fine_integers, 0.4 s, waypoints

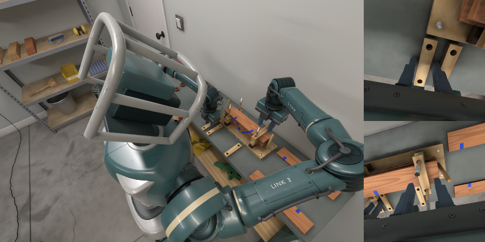R 492 -75 147, -1 -1 -100, 0 -100 1, 38. L 379 155 16, 0 0 -100, 1 -100 0, 32. Base. Camera 6 -294 750, 27 59 -76, 84 -53 -11
49153,-7526,14722,31328,-6,-175,3799,37867,15523,1555,31399,105,-39,3206,0,0,0

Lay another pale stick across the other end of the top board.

47923,-15041,17722,30312,-8206,-94,6776,37867,15523,1155,31406,-27,-15,0,-32,31,1
